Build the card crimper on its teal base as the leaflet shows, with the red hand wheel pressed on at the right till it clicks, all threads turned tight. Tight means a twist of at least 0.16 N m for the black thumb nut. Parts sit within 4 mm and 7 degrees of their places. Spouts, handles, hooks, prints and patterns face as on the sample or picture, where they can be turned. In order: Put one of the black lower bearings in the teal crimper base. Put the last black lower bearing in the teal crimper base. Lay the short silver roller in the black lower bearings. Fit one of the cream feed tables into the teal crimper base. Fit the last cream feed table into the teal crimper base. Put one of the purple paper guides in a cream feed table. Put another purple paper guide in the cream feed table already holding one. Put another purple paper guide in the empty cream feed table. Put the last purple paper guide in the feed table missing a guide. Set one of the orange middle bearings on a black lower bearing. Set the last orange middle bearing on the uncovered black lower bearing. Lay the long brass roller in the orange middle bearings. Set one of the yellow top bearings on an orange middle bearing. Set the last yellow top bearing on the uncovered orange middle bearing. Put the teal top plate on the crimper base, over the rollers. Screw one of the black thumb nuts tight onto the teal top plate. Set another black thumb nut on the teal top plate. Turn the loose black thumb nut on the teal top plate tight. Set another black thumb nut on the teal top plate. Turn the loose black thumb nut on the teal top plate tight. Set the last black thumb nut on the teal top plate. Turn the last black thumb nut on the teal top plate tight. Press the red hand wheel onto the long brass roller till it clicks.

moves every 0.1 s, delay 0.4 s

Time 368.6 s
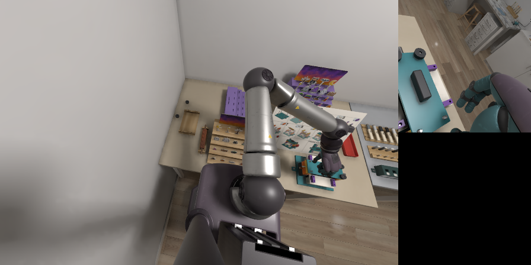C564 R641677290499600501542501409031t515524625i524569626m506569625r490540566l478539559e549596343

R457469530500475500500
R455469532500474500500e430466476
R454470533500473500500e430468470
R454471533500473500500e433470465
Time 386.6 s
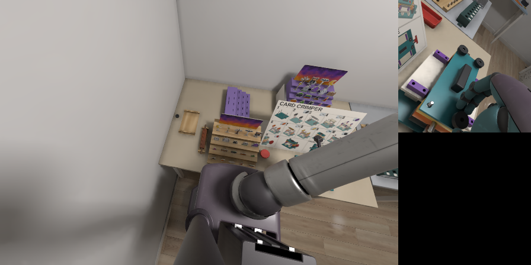C564 R643690288500600501598501480027t513525624i524567625m506566625r490542560l478540555e601552281

R491500478
R502501474500500500500
R515500481i499493499m501497499l500499501
R521500504i499493499e502504504
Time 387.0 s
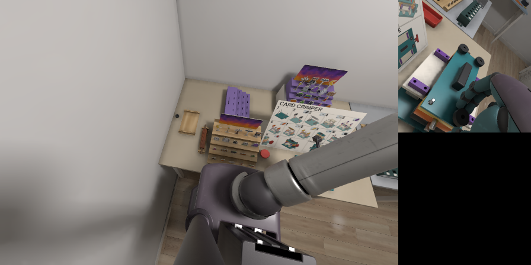C564 R642690288500600501598501480027t514526624i524568625m506568626r490541564l478540557e601552282

R521499529i500498500e496505523
R509500540i500501500l501500501e491504532
R494499540t503502500m499500500e488502531
R484499523t509507500e491499517
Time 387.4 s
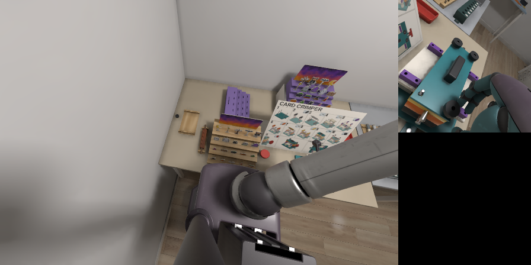C564 R641690282500600501598500480027t514526624i524568625m506567625r490541566l478540559e602552278

R475500495e497497498
R479500471t501501500e505496480
R488500456500500500500t499500500e510497469
R501501459e511499472
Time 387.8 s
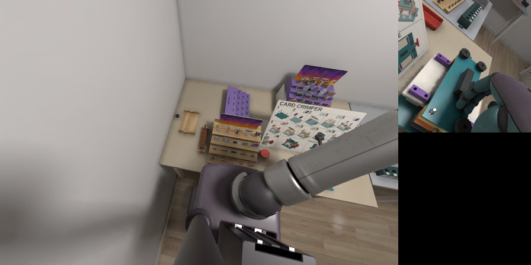C564 R646690291500600501598500480030t512523625i524567625m507567625r490541566l479539560e600553285

R514500476m500493498e508501484
R521500503i498494499m500498500e502503505
R521499528i499498500e495505525
R509500540m500501500e489504533
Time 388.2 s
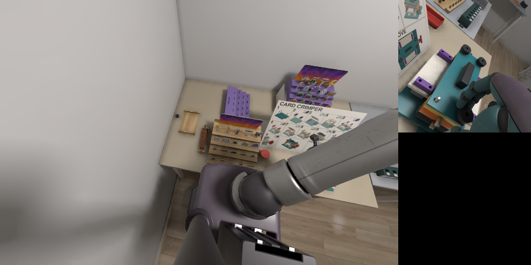C564 R640690288501600500598499480030t516527624i525570626m507573627r490541566l479539560e600552282

R494499540e487502532
R484499523t509507500i501500500e490499518
R475500495e497497498
R479500471t501501500e505496480
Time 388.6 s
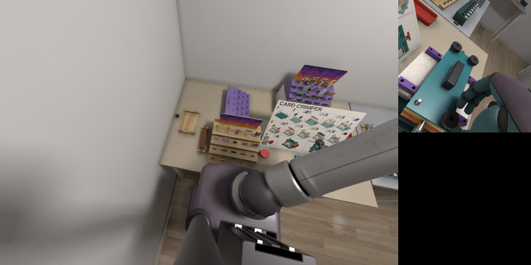C564 R645691285500600500598500480027t512525625i523567625m506567625r490541566l479539560e602553281

R488500456t499500500e511497468
R501501460m499494499e512499471
R514501476m499492499
R521500503i498494499m500498500
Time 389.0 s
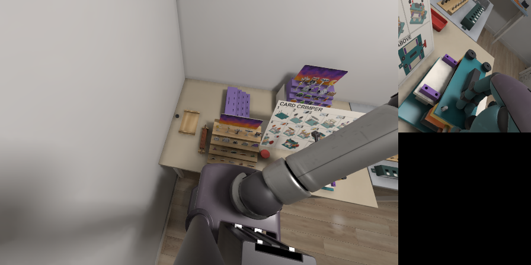C564 R642691293500600500598500480026t516527625i524567625m506567625r490541566l479539560e599553287

R521499528i499498500
R509499540i499500500m500501500
R494499540i500501500
R484499523t509507500
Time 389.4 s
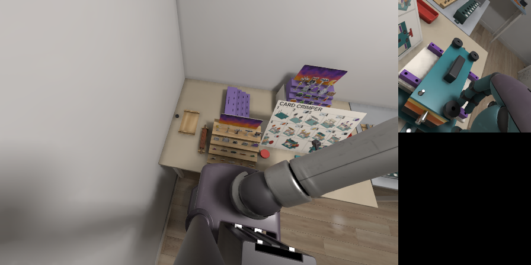C564 R641691283500600500598500480026t515527625i524568626m506567625r490541566l479539560e602552279

R475500496t504505499
R477500481t501501500
R484499482t499500500
R489501487t499499500
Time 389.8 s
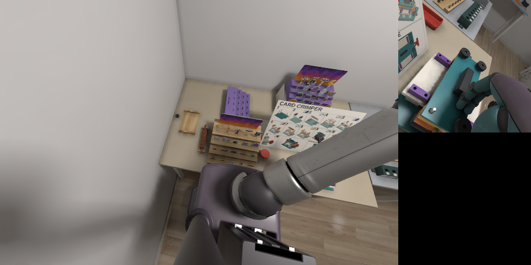C564 R646691291500600500598500480030t512523625i523567625m506567625r490541566l479539560e600553287

R492501494m499489497
Rm499487497
Ri499495499m499485496
Rm499484495
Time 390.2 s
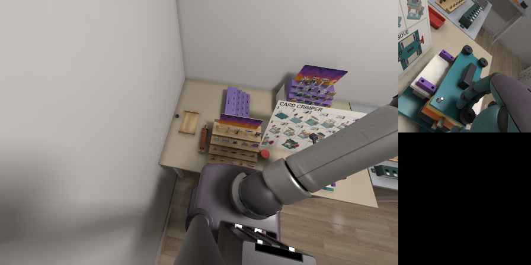C564 R640690290501600500598499480031t516527625i524568625m507577627r490541566l479539560e598552286

Ri498493499m499482495
R494501496m499481494
R496501483i498492499m500480494
R500501471i498491498m500479493
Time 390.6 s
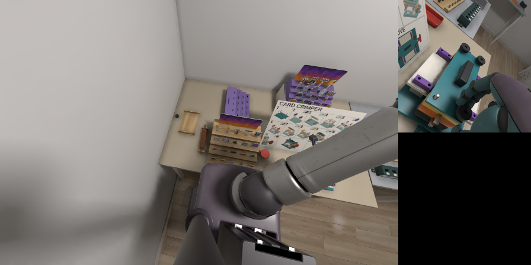C564 R639690289501600500598499480033t515526624i525571626m507576627r490541566l479539560e598552285

R509501474m500481493e510501478
R518501489i498488497m500493496
R522500515m500508503
R518500534i501501500m501512505
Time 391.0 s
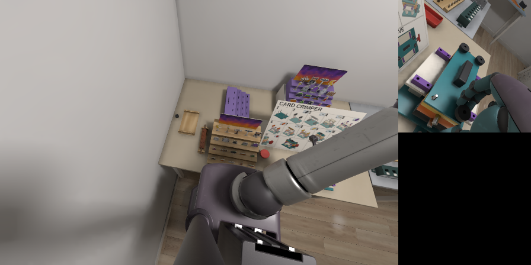C564 R640690288501600500598499480031t515526624i524572626m506572627r490541566l479539560e599552285

R503500541i501505502m500511505
R490499535t505504500i501506502
R480499511t506507500
R475499485t502503500m500501500
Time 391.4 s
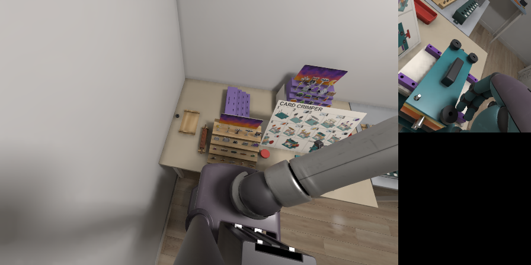C564 R644691284500600500598500480018t515526624i522561624m506556621r490541566l479539560e602553281

R482499465t500501500
R494500455t499500500
R507501466t499499500m499492498
R517501485i499495499m500495499
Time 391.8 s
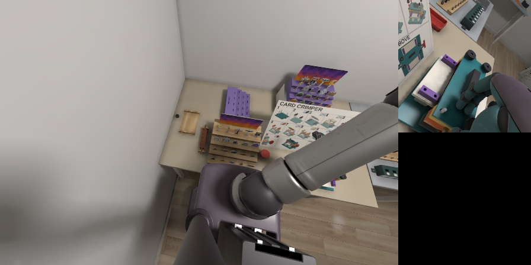C564 R643691293500600500598500480026t515526625i524567626m506567626r490541566l479539560e598553289

R522500514i499496499m500499500e499504511
R517500535i500499500e492505528
R503499540
R490499536t506504500
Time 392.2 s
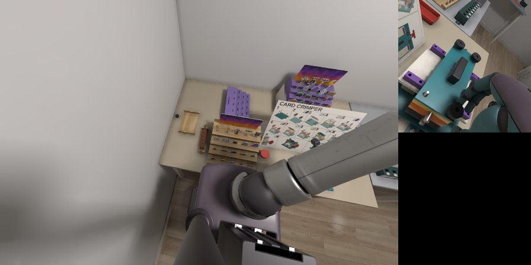C564 R640691283500600500598500480028t515527625i524570626m506568626r490541566l479539560e600552282

R480499512t507508499
R475500485t502503500
R482499464
R494500455t499499500
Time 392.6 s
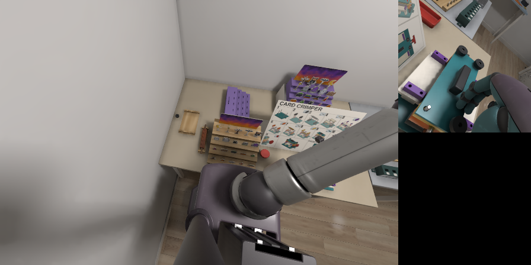C564 R646691289500600500598501480032t510520625i524567626m506567625r490541566l479539560e600553287

R507501465m499492498
R517501485m500495498
R521500514i499496499m500499500
R517500535i500499499
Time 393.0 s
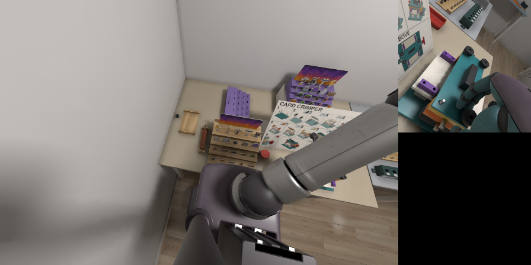C564 R641691290501600500598499481029t516527625i524567626m507575627r490541566l479539560e598553287

R503499541e486503533
R490499535t506503500i500501500
R480499511t507507500
R475500485t502503500
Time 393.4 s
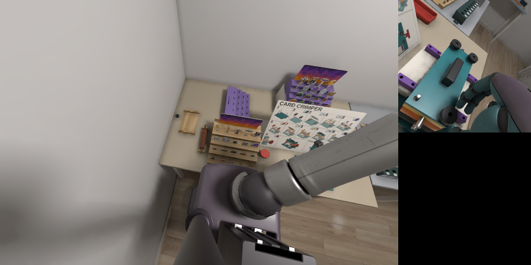C564 R644691284500600500598500480026t515526624i524567626m506567625r490541566l479539560e601553283

R483499464t500501500
R494500456
R507501466m499492497
R517501485i499495499
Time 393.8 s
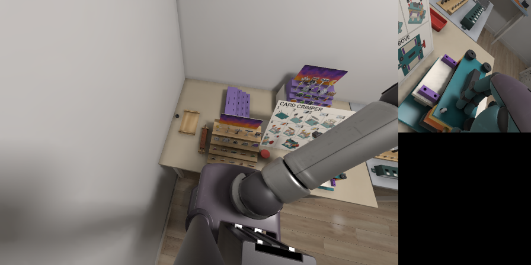C564 R643691293500600500598500480027t515526625i524567625m506567626r490541566l479539560e597554291

R521500514m500499500
R517500535m500501501
R503499541
R490499536
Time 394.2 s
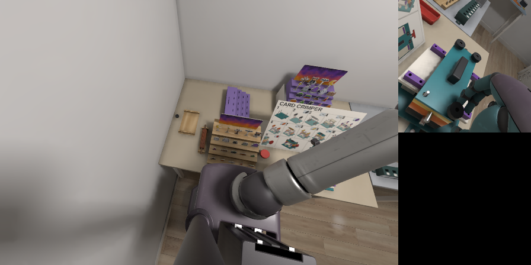C564 R640691283500600500598500480027t516527625i524570626m506568626r490541566l479539560e600553283

R481499512t507507499
R475500485t502502500e503495488
R483499464t500501500e512495470
R494500455t499500500
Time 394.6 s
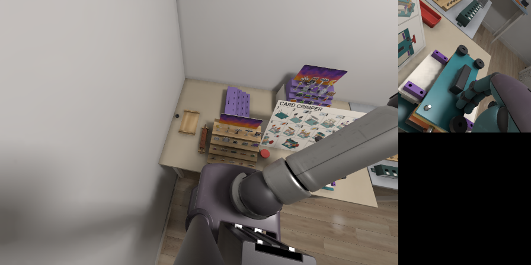C564 R646691289499600500598501480032t510520625i524567625m506567626r490541566l479539560e599554290

R507501465m498492498
R517501485m499495498
R521500514m500499499
R517500535
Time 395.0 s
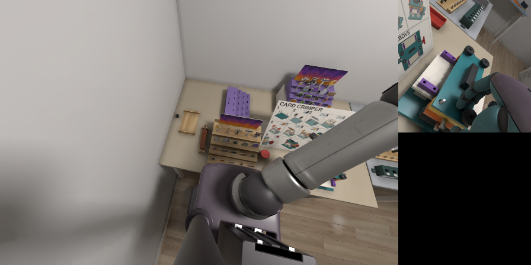C564 R641691290501600500598499480029t516527625i524567625m508575627r490541566l479539560e598553289

R503499540
R490498536
R481499512t508507499
R475500486t502502500
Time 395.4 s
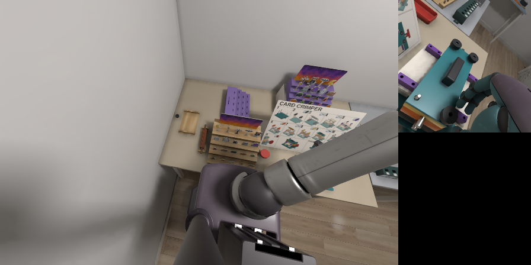C564 R644691284500600500598500480025t515527624i524567625m506567625r490541566l479539560e601553285

R482500464
R494500456
R507501465t499500500m499492498
R517500485m499495499
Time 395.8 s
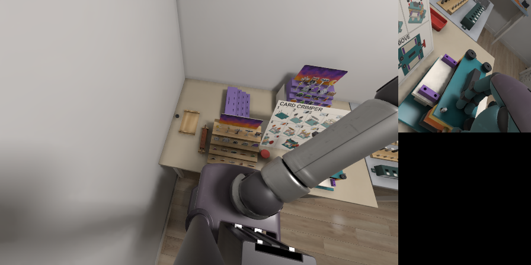C564 R644691293500600500598500480026t515526624i524567625m506567625r490541566l479539560e596554293

R521500514i499496500m500499500e498504511
R517500535i499499500e490505529
R503500540e484504534
R490499535t506503500i500501500e483501529
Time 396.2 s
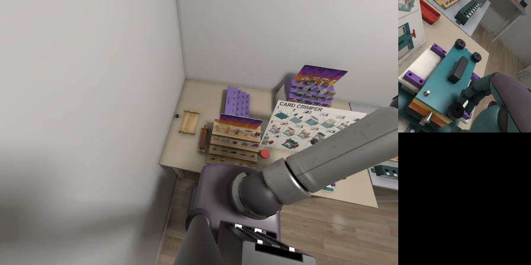C564 R641691283500600500598500480028t516526625i525570626m506568625r490541566l479539560e600553285

R480499512t508507499e491498510
R475499485t502503499e502495490
R483499464t500501500e512495473
R494500456e517497465
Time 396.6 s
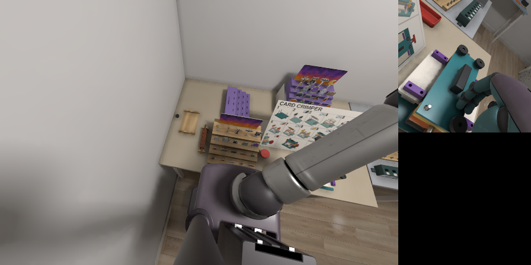C564 R646691289499600500598501480032t509520625i523566625m506567625r490541566l479539560e599554291

R507501466t499499500m498492498
R517501485i499495499m499495499
R521500514m500499500
R517500534m500501500
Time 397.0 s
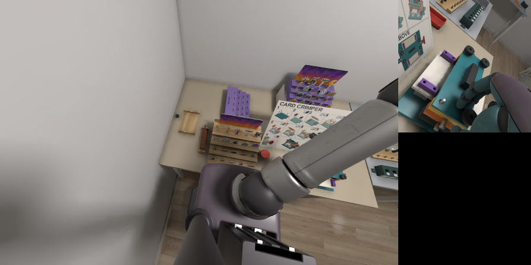C564 R641691290501600500598499481029t516527624i524567625m508574627r490541566l479539560e597553290

R503499540
R490499536
R481499512t507507500
R476500488t502503500
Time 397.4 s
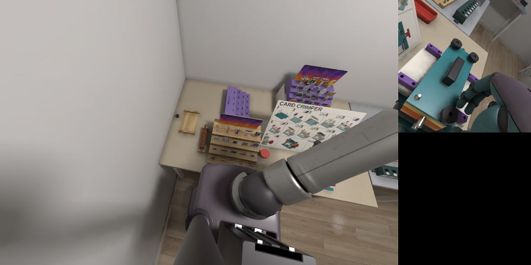C564 R644692284500600500598500480026t515526624i524567625m506566625r490541566l479539560e600554286

R488499478t500501500
R502500480
R506500487t499504500i500496500m499497499
R506500494i500501500
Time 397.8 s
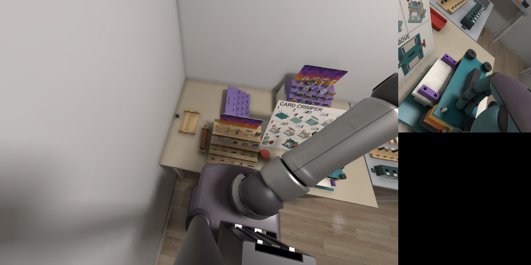C564 R644692293500600500598500480027t515526624i524567625m506567625r490541566l479539560e596554295

Ri500501500
Rt500503500
Rt501504499i500497500m500497499
Rt502516495i499491498m500491497r500500498l500500498
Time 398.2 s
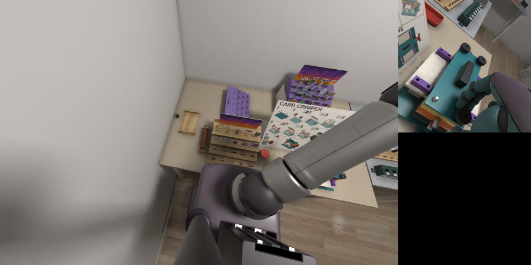C564 R642692288500600500598500480026t515527624i524566625m506570626r490541566l479539560e598554291

Rt503527489i498486496m500486495r500500497
Rt503529487i498486495m500488495l501500497
Rt503529487i498486495m499488495r500500497
Rt503529488r500500497l501501497
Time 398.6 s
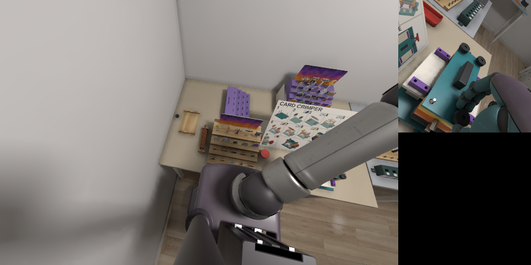C564 R643692288500600500598500480023t515530624i524567625m506570625r490541566l479539560e598554291

hold
Rr500500497l500500498
Rm501489496l500500498
Rr500501497l500500498
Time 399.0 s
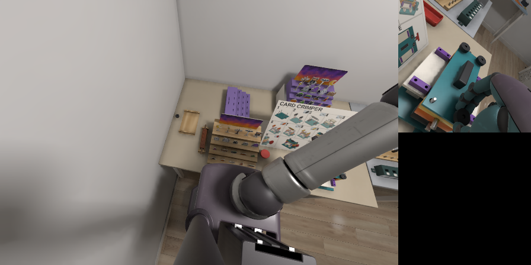C564 R643692288500600500598500480016t515533623i524563625m506565624r490540563l479539557e598554291

hold
R501499499500502500500r500501498l500501498
R501499499500512500500
R501499498500523500500
R501499499500530500500r500501499l500501499
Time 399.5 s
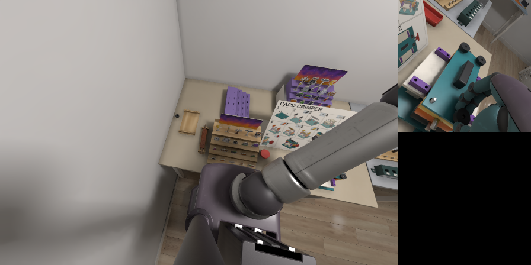C564 R643692288500600500598500480016t515533624i524563625m506565624r490540559l479540553e598554291

R501499499500532499500e475510542
R502499499500533499500e490506519
R501499498500536499500
R501499497500538500500t508529487m499488495r500501499
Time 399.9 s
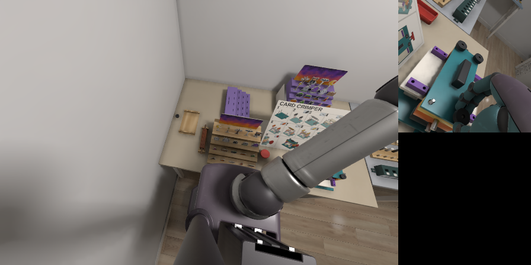C564 R643692288499600500596501471016t515533624i524563625m506565624r490541557l478541551e596554295

R500499497500540501500
R499499497500541501500t512530487i497489496
R498499497500541501500
R498499496500537501500t514530487m499487495
